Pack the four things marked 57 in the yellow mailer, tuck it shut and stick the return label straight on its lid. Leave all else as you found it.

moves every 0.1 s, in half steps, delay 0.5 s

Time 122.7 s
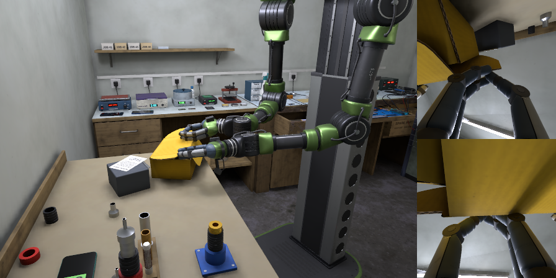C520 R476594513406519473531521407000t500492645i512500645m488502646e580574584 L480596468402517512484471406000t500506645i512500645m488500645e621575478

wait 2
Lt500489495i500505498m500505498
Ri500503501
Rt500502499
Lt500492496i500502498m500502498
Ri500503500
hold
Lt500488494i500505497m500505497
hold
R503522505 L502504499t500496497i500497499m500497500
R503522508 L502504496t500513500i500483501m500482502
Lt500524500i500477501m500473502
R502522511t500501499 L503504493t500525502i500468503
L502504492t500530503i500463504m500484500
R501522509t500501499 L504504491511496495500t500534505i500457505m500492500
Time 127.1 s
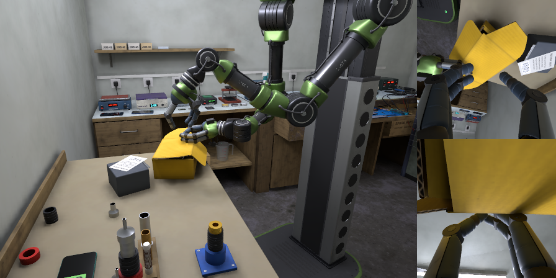C520 R476596515406518473531523408000t500493645i512503646m488502646e581574585 L476574484495596528412509453045t500532646i512469647m488470646e572556477

L523518502
hold
hold
hold
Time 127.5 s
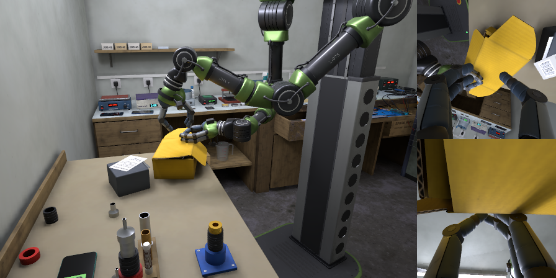C520 R476596515406518472531523408000t500493645i512503646m488502646e581574585 L477577485515595528407524471045t500532646i512469647m488470646e566551476

hold
hold
Rt500500499i500501500m500501500
Rt500493500i500507500m500508500
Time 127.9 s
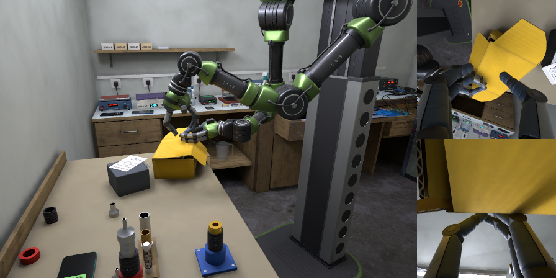C520 R476596515406518473531523408000t500493645i512503646m488502646e581574585 L480579485515595528407524471045t500532646i512469647m488470646e568553476

Rt500486501i500515501m500515501
Rt500485501i500517501m500516501
Rt500490501i500518502
Rt500496500i500516501m500506500
Ri500515502
Ri500513502
Ri500512502
